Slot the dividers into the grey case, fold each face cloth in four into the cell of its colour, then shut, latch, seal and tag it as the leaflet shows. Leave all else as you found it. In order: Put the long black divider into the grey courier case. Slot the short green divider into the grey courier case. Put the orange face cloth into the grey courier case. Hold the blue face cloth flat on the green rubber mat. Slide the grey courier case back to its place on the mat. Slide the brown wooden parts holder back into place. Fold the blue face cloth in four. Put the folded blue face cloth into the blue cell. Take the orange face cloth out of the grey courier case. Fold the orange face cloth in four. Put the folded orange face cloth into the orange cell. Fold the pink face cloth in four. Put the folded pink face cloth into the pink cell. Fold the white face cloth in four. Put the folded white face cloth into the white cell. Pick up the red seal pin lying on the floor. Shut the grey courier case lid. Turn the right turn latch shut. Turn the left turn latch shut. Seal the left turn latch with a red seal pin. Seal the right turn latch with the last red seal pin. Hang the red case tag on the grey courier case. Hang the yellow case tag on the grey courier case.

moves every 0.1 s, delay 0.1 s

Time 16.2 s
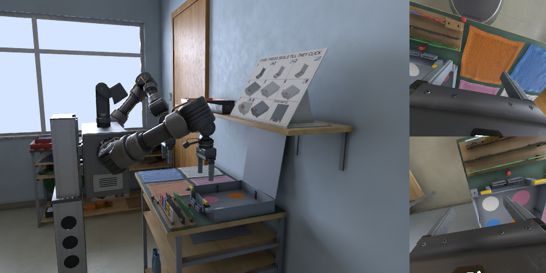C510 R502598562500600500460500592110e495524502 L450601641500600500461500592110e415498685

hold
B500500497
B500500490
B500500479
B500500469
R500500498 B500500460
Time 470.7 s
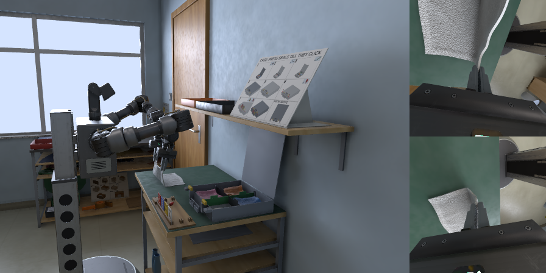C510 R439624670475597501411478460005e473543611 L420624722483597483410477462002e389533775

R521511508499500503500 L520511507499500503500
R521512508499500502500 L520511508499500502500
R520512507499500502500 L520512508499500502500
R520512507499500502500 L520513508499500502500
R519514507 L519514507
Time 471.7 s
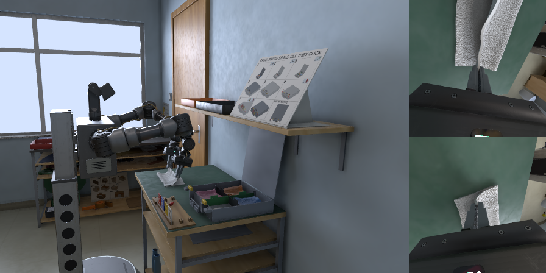C510 R460637678469595498413471461005e471550621 L440638730476595480412470463002e403544765

R514512506 L514512505
R510508504 L509509504
R506505502 L505505503
L502502501
R500501500
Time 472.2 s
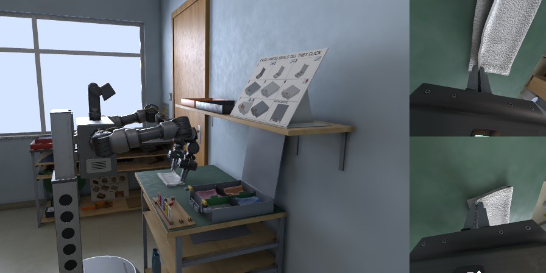C510 R466643681469595498413471461005e470554626 L447644733476595480412470463002e407549761

hold
hold
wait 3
R500499500500500500529 L500500500500500500530
hold
hold
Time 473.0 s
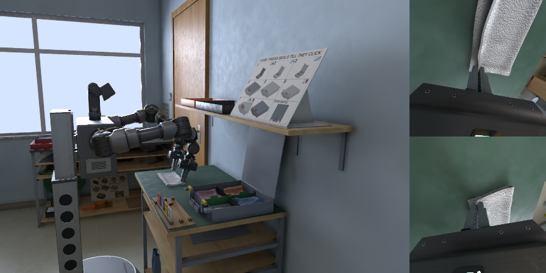C510 R466643681469595498413471461015e470553626 L447644733476595480412470463005e407549761

hold
hold
hold
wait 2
R500497500500500499507 L501496500501500499500
R501493500501499498500 L501492500501500497503
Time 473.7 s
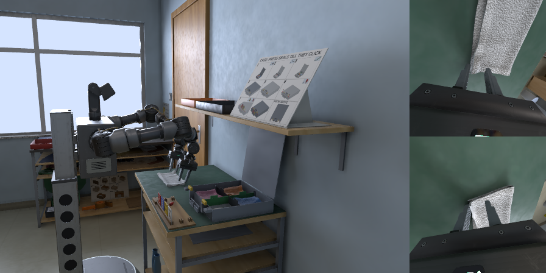C510 R466643681470595498412471461035e470553626 L447643733477595481412471463032e407548761

R502486499502498496500 L502486501502499495500
R503482497503496494500e500481489 L502483501503496493500
R502481493503492494500 L500485501504492494500
R503483489503488495500 L497488500503487495500
R503485486503485496500 L496492500502484496500e486494515
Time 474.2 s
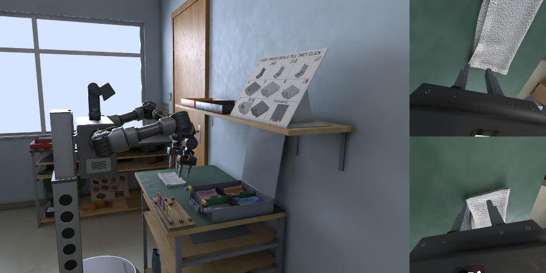C510 R467635679477597500414480452041e470547622 L447637733487598484413481455035e403544765

R503487484503483497500 L496494500502483496500
R502487483503482497500 L495494500503482497500
R502488483502483497500 L494493500502482497500
R502487484502483497500 L494494501502482496500
R502487485503483497500 L495495501502482496500
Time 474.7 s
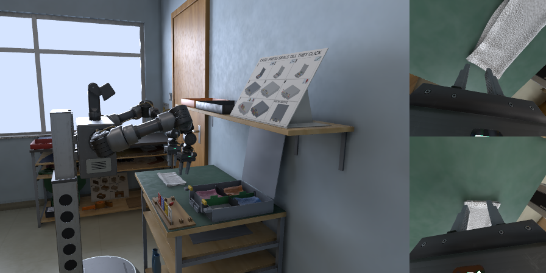C510 R469628670484599499434489426041e470537613 L445633733500599486433489427035e395542773

R502489485503482497500 L495496501502482498500
R502490484502482497500 L495497500501483499500
R502492484502482498500e497487486 L495499499500483500500
R502493485502483498500e497487485 L494501499499482501500
R502495485503482498500e498490484 L495501500499482502500
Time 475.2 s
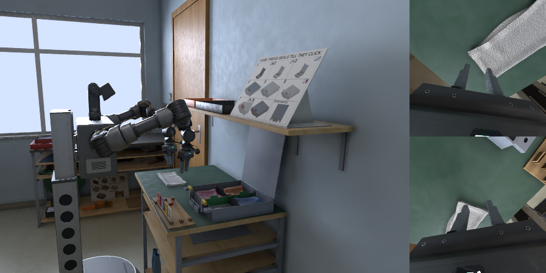C510 R470623663488599500458495409041e469532606 L442632733505599488456492410035e392542776

R502495484503482498500 L495501499499482502500
R502495484502482498500 L495501498498482502500
R502495485502482498500 L495502498498482502500
R502495485502482498500 L494502500498482502500
R502495485503483497500 L494502500499482502500
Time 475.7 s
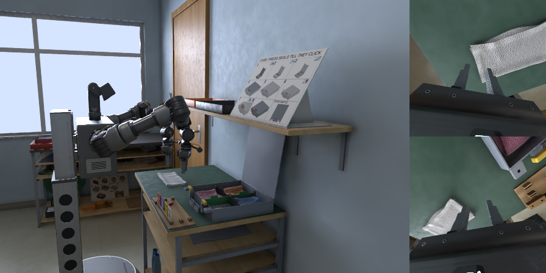C510 R471621655492600501490500401041e468527598 L440633733506599487488488401035e390544779

R502495484503483497500 L495501499499482502500
R502495485503482498500 L495501498498483502500
R502495485502482498500 L495501499498483502500e497500502
R501495486502482498500 L495502500498483502500
R501495487502484498500e495493484 L495502500499484502500
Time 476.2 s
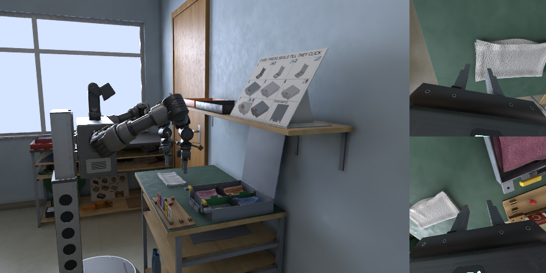C510 R472618646496600504525505403041e467524586 L437634733507599486523485404035e388546781

R501496488502487498500 L496501499499486502500
R501497491501491499500 L497500499499490502500
R501498495501494500500 L498501500499494501500
L499501500
hold
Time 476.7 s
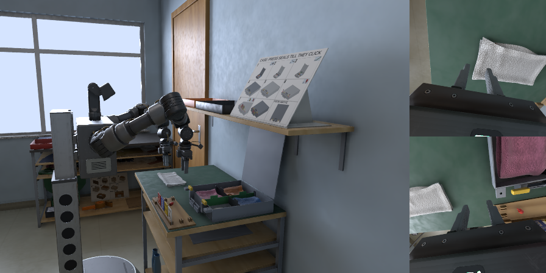C510 R473617642496600506539507408041e466523581 L435634732507599486539484409035e388547782

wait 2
L500501499
L500503499
L500505499
L501507499
L501508498
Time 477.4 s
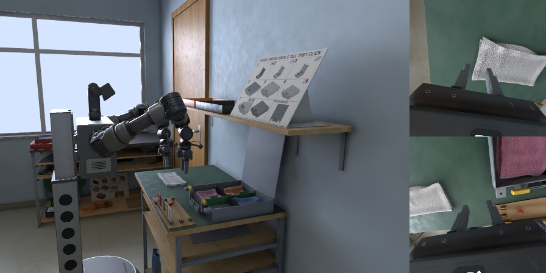C510 R473617643496600506539507408041e466523581 L435635732507599486539484409035e388548782

L501508498500499500500
L501508498
L501508498
L501508498
L501508498499500500500
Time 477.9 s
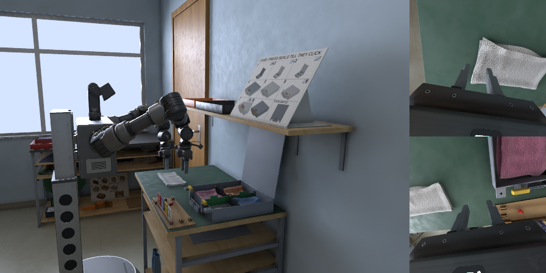C510 R473617643496600506539507408041e466523581 L436640731507599486539484409035e390551781

L501508498
L501508498
L500508498500499499500
R500500499 L500507498
L500506499
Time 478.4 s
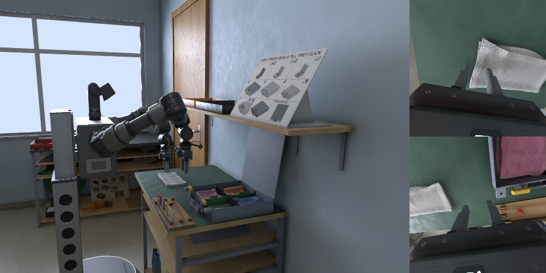C510 R473617643496600506539507408041e466523581 L436644730507599485540483410035e391554781

L501504499
L501502499
L500501499
hold
hold
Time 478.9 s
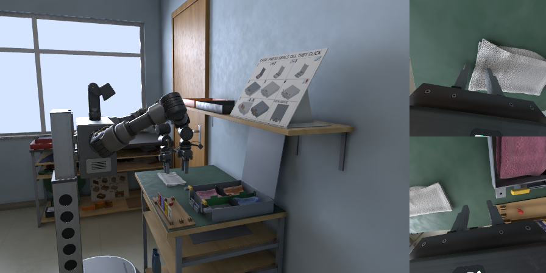C510 R473617642496600506539507408041e466523581 L437646730507599485540483410035e391556781

hold
L500500500
L500501500
L500503500
L500503499
L501503499
L501503499
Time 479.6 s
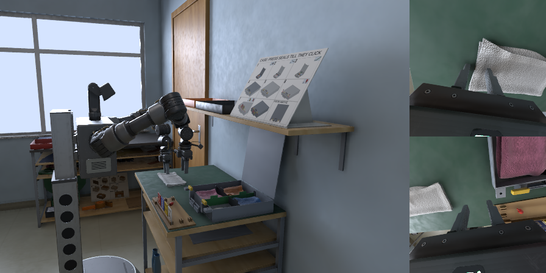C510 R473617642496600506539507408041e466523581 L437647729507599485540483410035e392557781

L500503500
L500504499
hold
hold
L500503499499500501497
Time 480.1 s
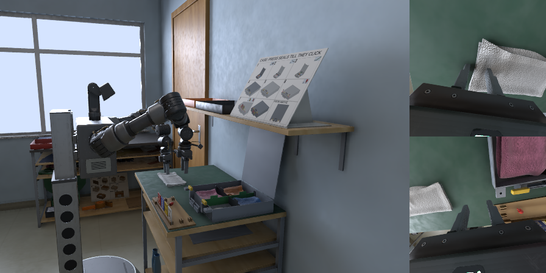C510 R473617642496600506539507408041e466523581 L437647729507599485540484410035e392557780

L500503499499500501496
hold
L501503498500500500500
hold
L501502498501500500497
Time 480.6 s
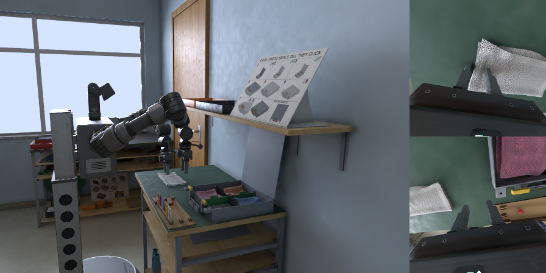C510 R473617642496600506539507408041e466523581 L437647729506599486540484410031e393557780

L501502497
L501502498500500501497
L501502498500500501500
L500502498501500501497
L501502498
